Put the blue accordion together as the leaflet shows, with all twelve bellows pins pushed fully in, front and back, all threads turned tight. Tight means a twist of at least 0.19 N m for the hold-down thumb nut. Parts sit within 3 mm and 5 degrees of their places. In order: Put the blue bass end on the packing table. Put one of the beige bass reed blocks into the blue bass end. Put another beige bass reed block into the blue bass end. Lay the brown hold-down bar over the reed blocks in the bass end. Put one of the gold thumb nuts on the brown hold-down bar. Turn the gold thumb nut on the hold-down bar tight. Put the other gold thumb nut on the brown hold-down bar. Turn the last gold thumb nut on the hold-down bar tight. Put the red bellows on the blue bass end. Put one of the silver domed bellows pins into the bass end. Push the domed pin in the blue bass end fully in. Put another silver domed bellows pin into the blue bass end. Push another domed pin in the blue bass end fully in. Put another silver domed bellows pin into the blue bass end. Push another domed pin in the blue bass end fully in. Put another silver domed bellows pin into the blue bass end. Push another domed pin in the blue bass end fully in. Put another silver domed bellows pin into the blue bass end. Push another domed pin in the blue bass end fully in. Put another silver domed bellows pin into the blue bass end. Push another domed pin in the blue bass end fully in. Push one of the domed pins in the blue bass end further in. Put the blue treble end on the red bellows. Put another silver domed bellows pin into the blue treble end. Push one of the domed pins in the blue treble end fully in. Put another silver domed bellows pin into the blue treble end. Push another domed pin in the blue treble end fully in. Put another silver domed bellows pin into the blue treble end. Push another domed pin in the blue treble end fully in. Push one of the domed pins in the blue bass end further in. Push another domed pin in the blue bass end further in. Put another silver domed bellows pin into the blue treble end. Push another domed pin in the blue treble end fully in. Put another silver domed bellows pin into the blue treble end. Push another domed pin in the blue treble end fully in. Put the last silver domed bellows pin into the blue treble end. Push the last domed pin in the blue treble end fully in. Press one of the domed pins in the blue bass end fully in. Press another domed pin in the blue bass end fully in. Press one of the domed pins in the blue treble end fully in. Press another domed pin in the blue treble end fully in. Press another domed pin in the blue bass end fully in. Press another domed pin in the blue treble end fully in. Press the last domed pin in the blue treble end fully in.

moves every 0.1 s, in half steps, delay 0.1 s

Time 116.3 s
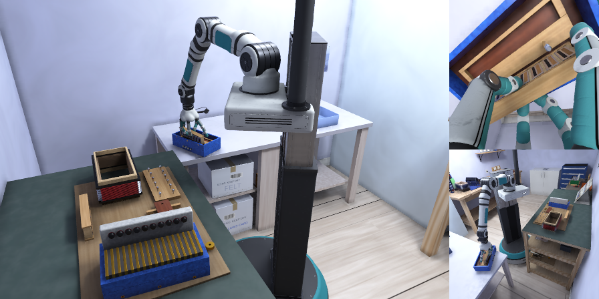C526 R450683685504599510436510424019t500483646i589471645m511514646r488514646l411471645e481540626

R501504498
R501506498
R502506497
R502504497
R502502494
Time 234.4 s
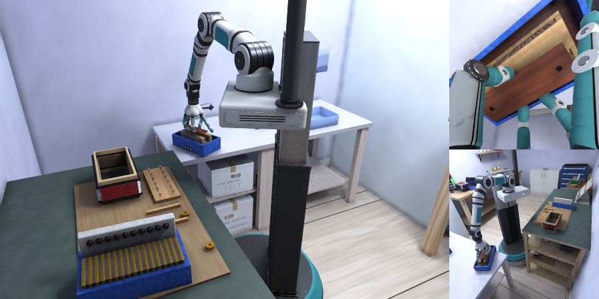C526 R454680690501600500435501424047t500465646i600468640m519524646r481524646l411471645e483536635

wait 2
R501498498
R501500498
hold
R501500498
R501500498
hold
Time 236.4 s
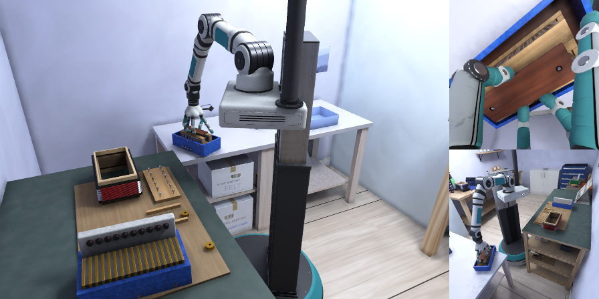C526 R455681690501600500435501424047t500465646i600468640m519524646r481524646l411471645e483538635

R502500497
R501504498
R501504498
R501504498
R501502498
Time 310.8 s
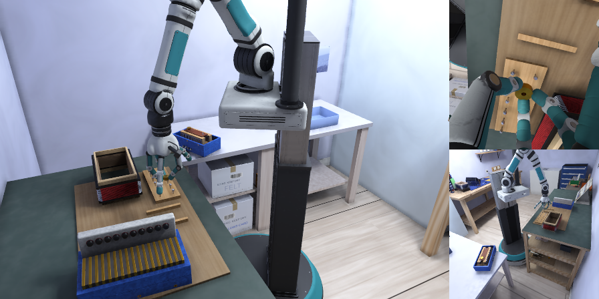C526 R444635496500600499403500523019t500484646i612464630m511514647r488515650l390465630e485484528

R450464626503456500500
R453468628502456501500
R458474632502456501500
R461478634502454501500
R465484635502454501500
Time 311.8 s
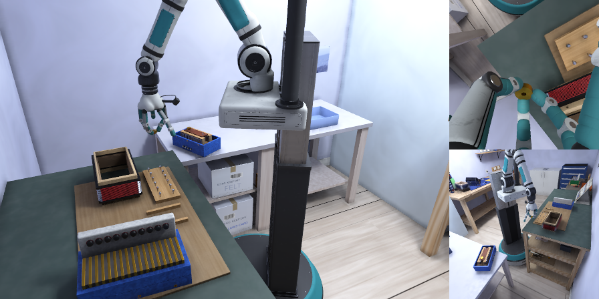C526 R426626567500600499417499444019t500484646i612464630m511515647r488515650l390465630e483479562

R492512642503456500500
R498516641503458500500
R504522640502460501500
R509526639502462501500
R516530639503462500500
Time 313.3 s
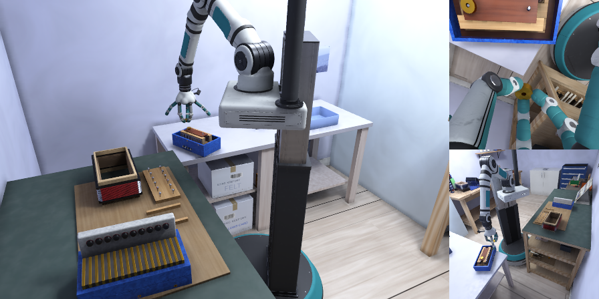C526 R451657668500600499501499400019t500484646i612464630m511515647r488515650l390465630e482510621

R579568583503474500500
R565554561503480500500
R545538540503486500500
R523518519
R509506504500498500500
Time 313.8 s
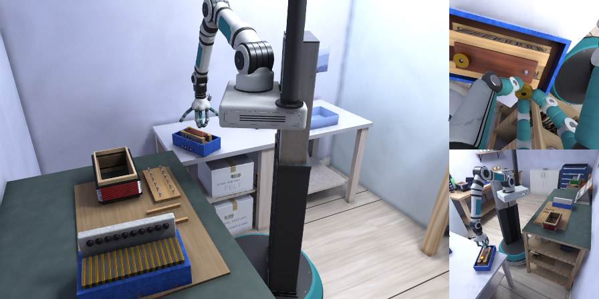C526 R466670682500600500517500401019t500484646i612464630m511515647r488515650l390465630e489522632

hold
hold
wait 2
R502498497
R502498494
hold
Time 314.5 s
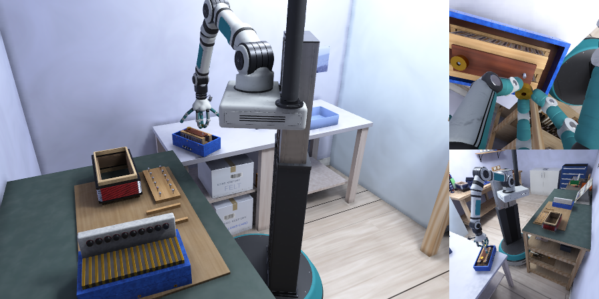C526 R466670682500600500517500401019t500484646i612464630m511515647r488515650l390465630e489522632

R501496498
hold
hold
R503512500498500506500
R503526500493500510500
R500530500493502507500
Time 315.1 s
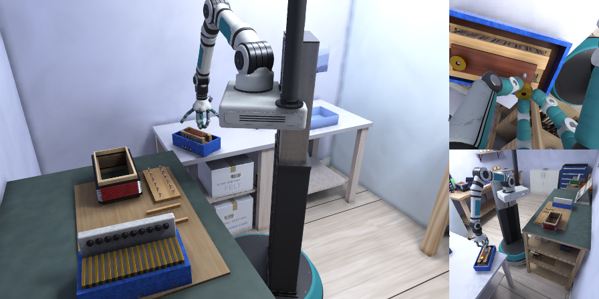C526 R466673682497600497517498401019t500484646i612464630m511515647r488515650l390465630e490524634

R498516499495502504500
R500504497
hold
hold
R504498498
hold
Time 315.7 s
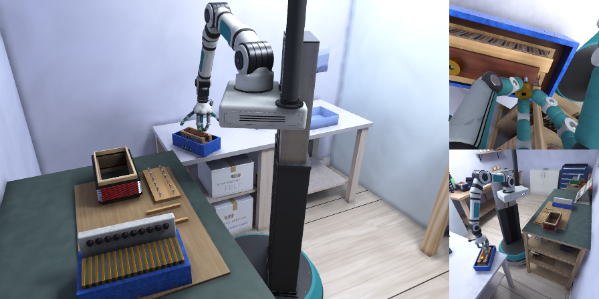C526 R465675682495600495516496401019t500484646i612464630m511515647r488515650l390465630e490527635

R504500498
R502504497
R502506497
R501506498
R501504498
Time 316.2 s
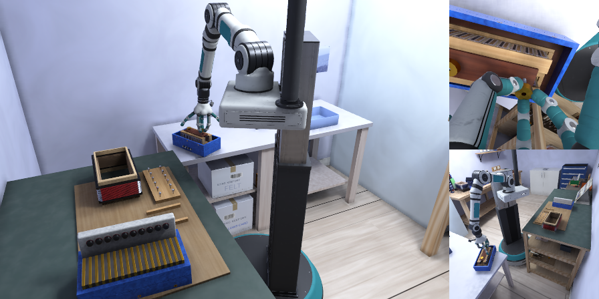C526 R466676682495600495516496401019t500484646i612464630m511515647r488515650l390465630e490527635

R501504498
R501504498
hold
hold
Rt500500501m499498499
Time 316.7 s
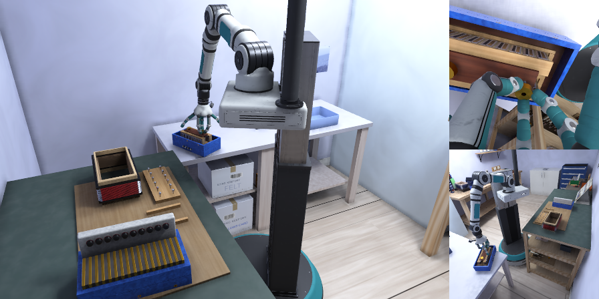C526 R466678682495600495516496401019t500484646i612464630m511515647r488515650l390465630e490529636

Rm498497498
Rt500500501m497495498
R500500497t500503499m496495497r504494498
Rt500506497m495496497
Rt500509495m495497497
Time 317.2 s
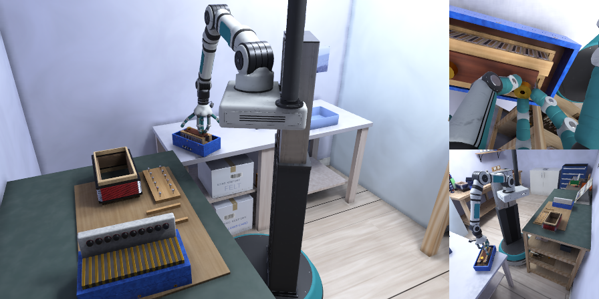C526 R466678682495600495516496401019t500481649i612464630m510512646r488513650l390465630e490529636

R502498497
hold
R504498498t500502499m500500501
Rt500503499
R503500500t500505498r504494498
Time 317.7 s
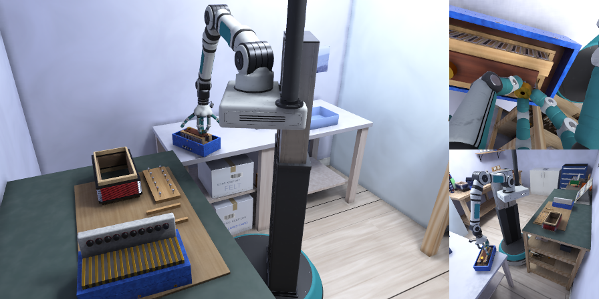C526 R466678682495600495516496401019t500482647i612464630m510514647r488514651l390465630e490529636

R502500501t500507497m499498499
Rt500509496m498497498
R500498500t500510495m497497497
R500498500
hold
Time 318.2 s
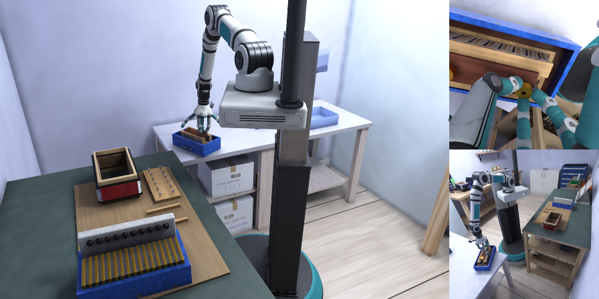C526 R466679682495600495516496401019t500484647i612464630m510515647r488515652l390465630e490529636

R500498497
hold
R500498497
R501498496
hold
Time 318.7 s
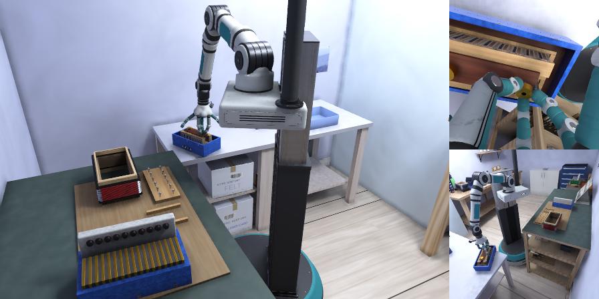C526 R466679682495600495516496401019t500484647i612464630m510515647r488515652l390465630e490529636

R502500497
Rt500499500m498496499
Rm498495498
Rt500499500m497493498r504493498
Rt500502499m495493497
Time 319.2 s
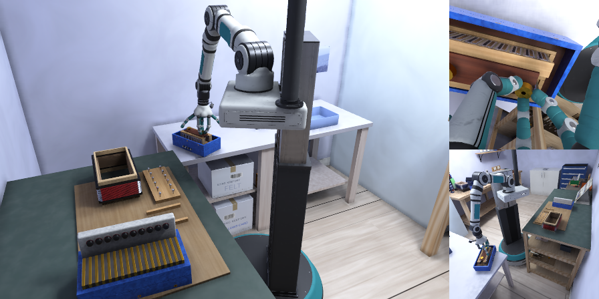C526 R466679682495600495516496401019t500481648i612464630m511513647r489513651l390465630e490530636

Rt500505498m494494496
R502498501t500508497m492495496r504495498
R502502501
R500504500
R500506497t500502499m500500499
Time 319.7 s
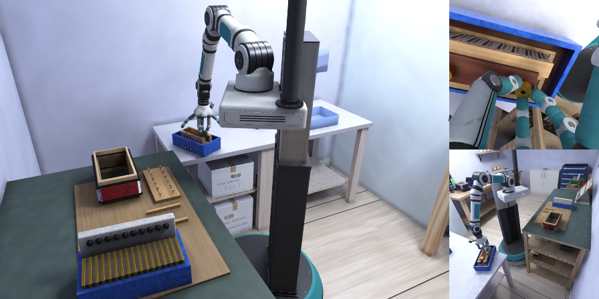C526 R466679682495600495516496401018t500482647i612464630m509514648r488513652l390465630e490530636

R500506497t500503498m500499498
Rt500504498m501500499
Rt500506497m499498498r504494498
Rt500507497m497497498
Rt500508496m495495497
Rt500501500i472509517m499500500r509492495l527509516
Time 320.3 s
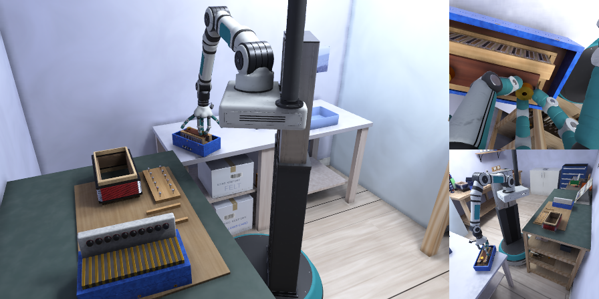C526 R466680682495600495516496401019t500483647i612464630m511515647r488512653l390465630e490531636

Ri468510517l530510516
Ri469510514l531510514
R501500498501500498500t500501499i480506504l520506505
Ri486504501l514504501
Ri488504500l512504500
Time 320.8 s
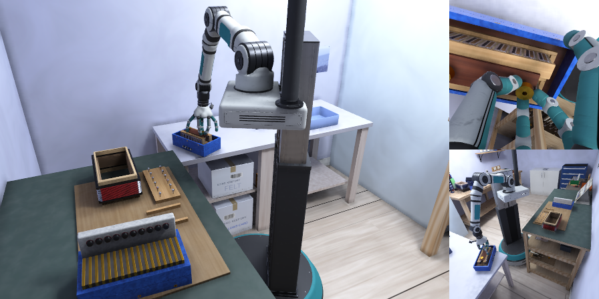C526 R466680682495600495516496401019t500481648i578475646m511515647r489511652l422475646e490531636

Ri489503500l511504500
Ri489504500l511504500
Ri489504500l511503500
Ri489504500l511503500
Ri489503500l511503500
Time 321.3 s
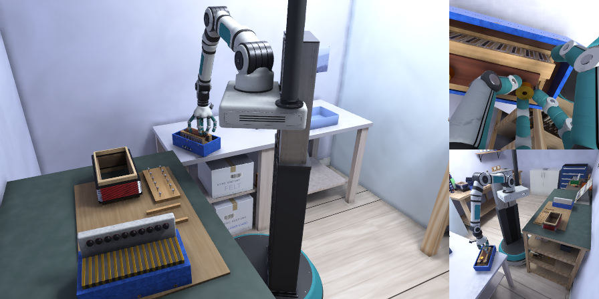C526 R466680682496600495516496401019t500481647i559481646m511515647r489511652l441481646e490531636

Ri489503500l511504500
Ri489504500l511504500
Ri489504500l511504500
Ri489504500l511504500
Ri489503500l511504500
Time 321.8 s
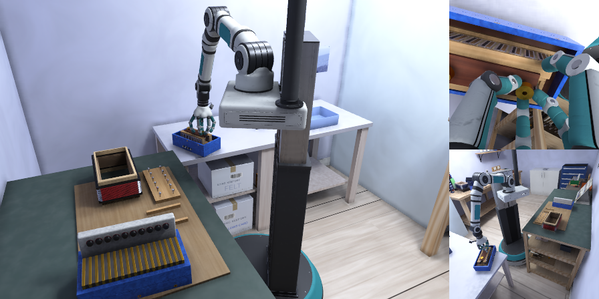C526 R466680682496600495516496401019t500481647i544486646m511515647r489511652l457486647e490531636

Ri489503500l511503500
Ri489503500l511503500
Ri489504500l511503500
Rt500505498i498501499m496495497r511488493l502501499
R503500500503500500500t500509496i496502497m493491495r514483490l504502497
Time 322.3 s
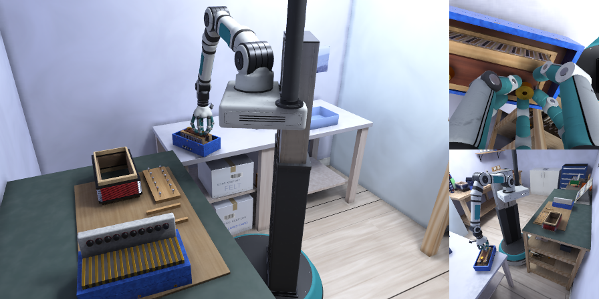C526 R466680682496600495516496401019t500481647i530490647m511515647r489511652l471490647e490531636

R503498500506498495500t500508496i499500497m494492495r514484490l502501497
R503498500510498490500t500506497i501500499m496495497r512487492l499500499
Rt500505498i504499501m497497498r512489493l496499501
Rt500504498i505498502m498498499r511490493l495498502
Rr510491494l496498501
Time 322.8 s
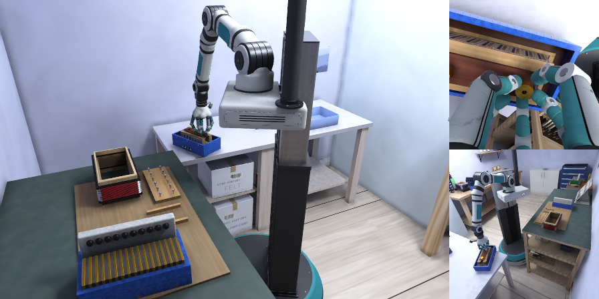C526 R466680682500600499516499401018t500481647i528491644m511514647r489510652l472491644e488530635

Rt500504498i503499501m498499499l497499501
Ri503499501r510492495
Rt500503499m499499499l498499501
hold
hold
hold
Ri501500500l499500500
hold
Rr509492495
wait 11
R504502501
R505504503
hold
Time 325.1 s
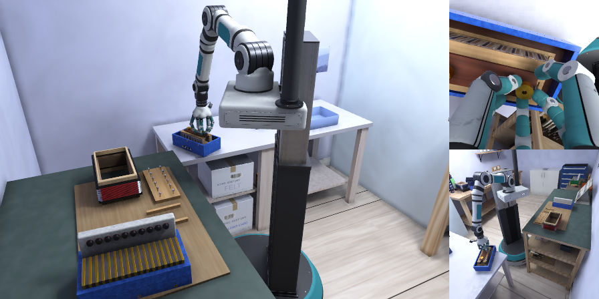C526 R466680682500600499516499401019t500481648i534489646m511515647r489511652l466489646e488530635

hold
Rt500504498i498500499m498497498r511490493l502501499
Rt500508495i492502497m494492495r515485489l508503497
Rt500513493i486505494m490487491r520479484l514505494
Rt500516492i483506493m488484489r522475480l517505493
R505502503503502500500t500515492r522475480
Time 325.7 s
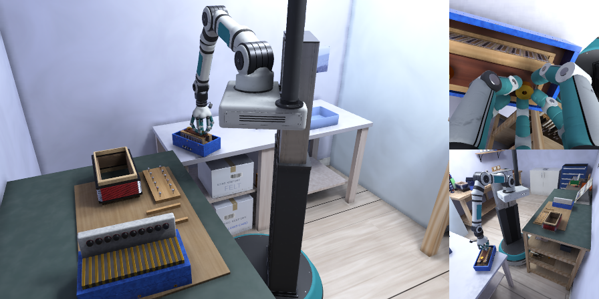C526 R466680682500600499516499401017t500482647i525492643m510514646r489510652l476492643e488530635

R505502503503518500500i494502498l506502498
R505502503503542500500i499500500m489486490l501500500
R505502503501572498500t500514492i501499501m489488491r521477482l498499501
R505502503501596498500t500514493i502499501m489489492r520477483l498499501
R505502503501606498500t500513493m490490492r519478483l497499501
